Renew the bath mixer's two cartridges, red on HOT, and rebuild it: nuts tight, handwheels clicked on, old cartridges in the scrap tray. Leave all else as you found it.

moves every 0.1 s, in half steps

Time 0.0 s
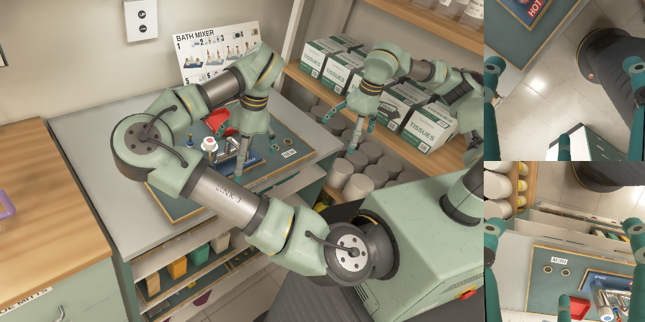C544 R599642442500600500406500465142t500418647i571541647m429541647e667598447 L516633396500600500594500535142t500582647i571459647m429459647e469590346

R502498499 L503498498
B501501503
B503504512
R501498497 L501498497 B506507524
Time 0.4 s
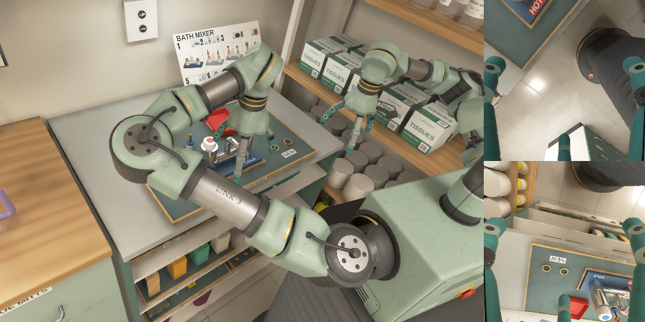C544 R596642443500600500407500463142t500418647i571541647m429541647e665598448 L515633395500600500593500537142t500582647i571459647m429459647e469590345

B509511537
B512515548
B515519559
B517522567
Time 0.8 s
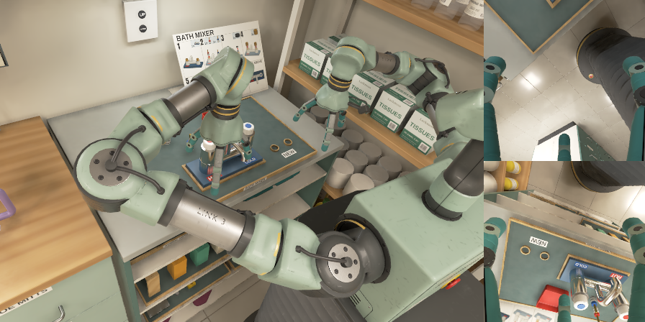C544 R573642442500600500413500450142t500418647i571541647m429541647e643598456 L498633384500600500587500550142t500582647i571459647m429459647e461590330

B518525575
B519526580
B520527584
B520528585
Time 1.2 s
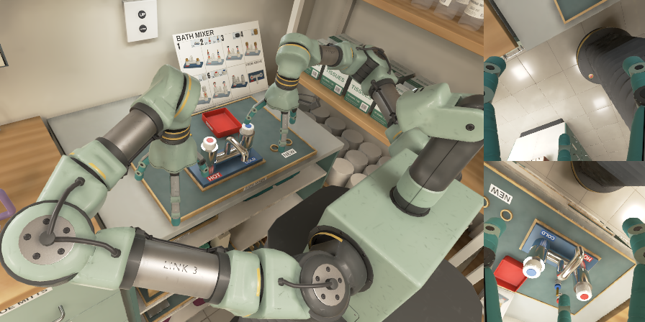C544 R535642435500600500426500432142t500418647i571541647m429541647e603598464 L476633361500600500573500568142t500582647i571459647m429459647e452590301

B520528585
B520527582
B519525578
B517523571
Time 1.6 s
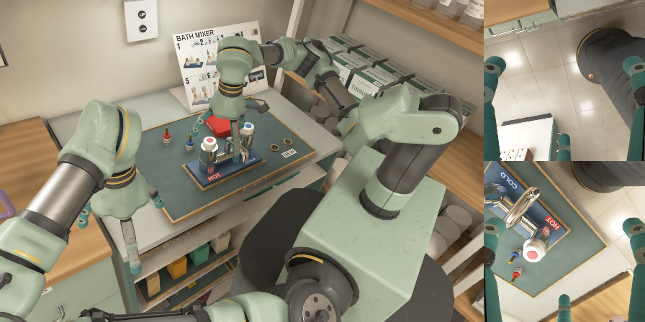C544 R501642419501600500443500418142t500418647i571541647m429541647e559598463 L459633333500600500556500583142t500582647i571459647m429459647e450590269

B515520563
B513517553
B511513543
B508510531
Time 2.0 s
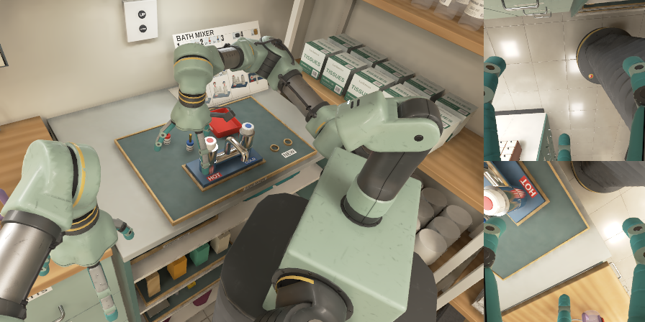C544 R483642406500600500455500411142t500418647i571541647m429541647e531598456 L453633316500600500545500589142t500582647i571459647m429459647e452590248

B505506519
hold
hold
hold
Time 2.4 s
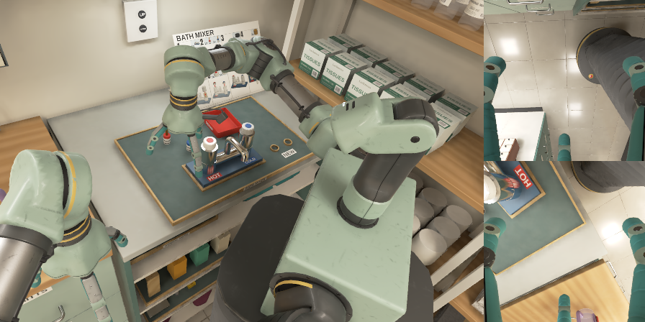C544 R479642402500600500458500409142t500418647i571541647m429541647e525598454 L452633312500600500542500591142t500582647i571459647m429459647e453590244

hold
hold
hold
hold
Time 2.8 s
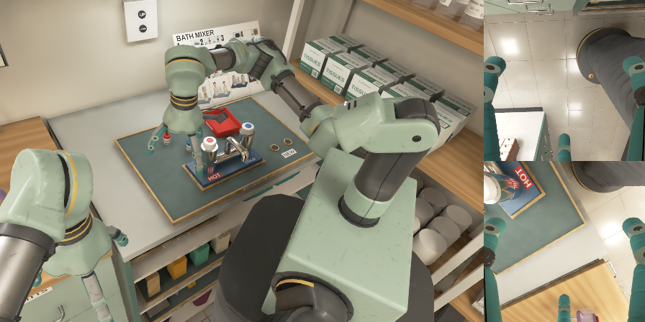C544 R479642403500600500458500409142t500418647i571541647m429541647e525598454 L452633312500600500542500591142t500582647i571459647m429459647e453590244

hold
hold
R514486522500504500500t500502500i498499500m502499500
R525478550500508500500t500511500i491495500m509495500
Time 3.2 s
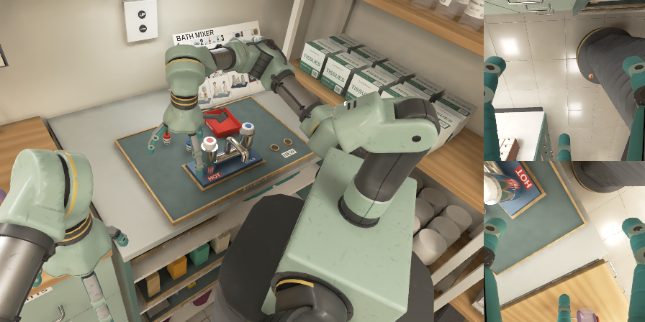C544 R479642404500600500457500410142t500420647i569540647m431540647e525598454 L452633312500600500542500591142t500582647i571459647m429459647e453590244

R546484596501516502500t500512500i490494500m510494500
R565500633501524502500t500510500i491495500m509495500
R579524659500528500500t500507499i491495499m509495499
R582544665500528500500t500506500i491495500m509495500
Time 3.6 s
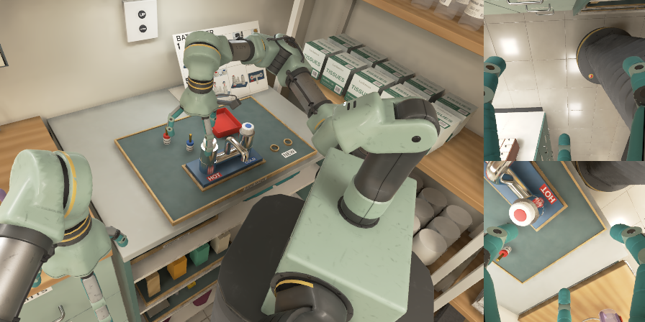C544 R488642422500600500447500415116t500433647i557533647m443533647e540598463 L452633312500600500542500591142t500582647i571459647m429459647e453590243

R569556636500524500500t500505500i491495500m509495500
R550556598500518500500t500506500i490494500m510494500
R530542554t500507500i490494500m510494500
Rt500508500i490494500m510494500
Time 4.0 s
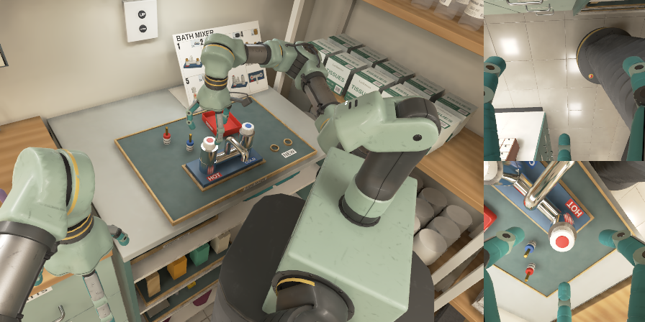C544 R495650438500600499439499421093t500441647i545526647m455526647e556604470 L452633312500600500542500591142t500582647i571459647m429459647e453590244

Rt500508500i490494500m510494500
Rt500508500i496498500m504498500
Rt500508500i496498500m504498500
Rt500508500i498499500
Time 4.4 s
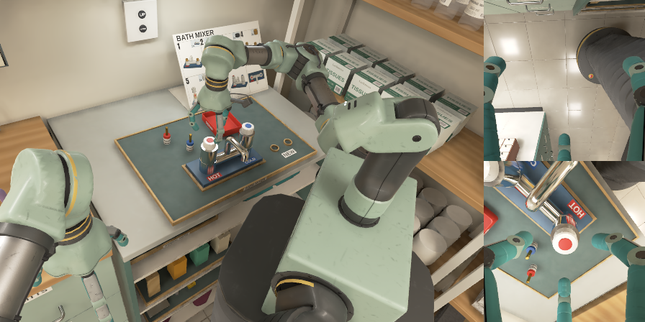C544 R495651438500600500439500421077t500451647i539522647m461522647e557605470 L452633312500600500542500591142t500582647i571459647m429459647e453590244

Rt500503500i494496499m506496499
Rt500517497i477486493m524486493 L502498499
R502496499t500504499i496498499m504498499
Rt500502500i505503501m495503501
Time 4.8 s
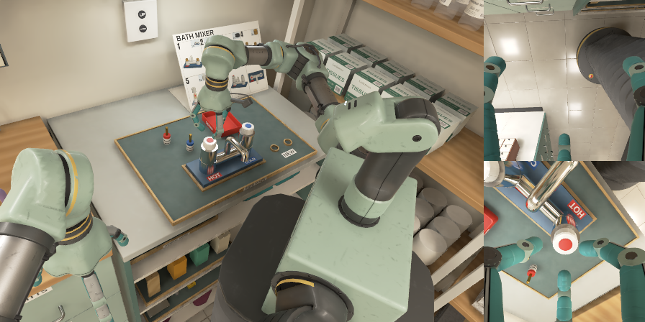C544 R495651439500600500439500421050t500461645i526515644m474515644e557605470 L452633312500600500542500591142t500582647i571459647m429459647e453590244

R503494498
Rt500498501
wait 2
R502498499
hold
R501506497t500505500i496498500m504498500
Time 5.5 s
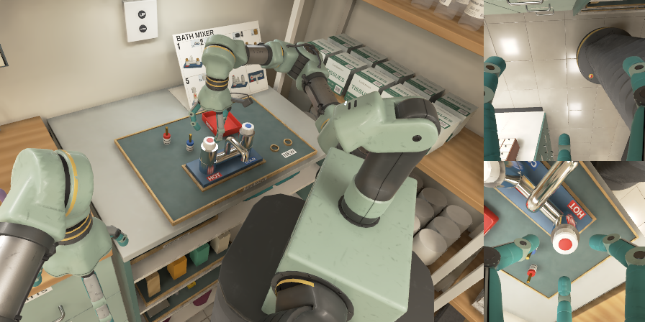C544 R496650438500600500439500421068t500458647i536521646m464521647e557605470 L452633312500600500542500591142t500582647i571459647m429459647e453590244

R500520496
R500538496t500505500i496498500m504498500
R500554496t500505500i496498500m504497500
R501558497t500505500i496497500m504497500
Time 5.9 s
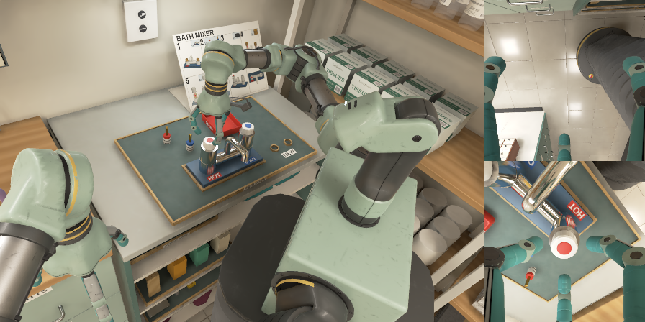C544 R495655438500600500439500421058t500464647i532519647m468519647e557607470 L452633312500600500542500591142t500582647i571459647m429459647e453590244

R502554499t500505500i496497500m504497500
R502542499t500505500i496498500m504498500
Rt500505500i496498500m504498500
Rt500505500i496498500m504498500
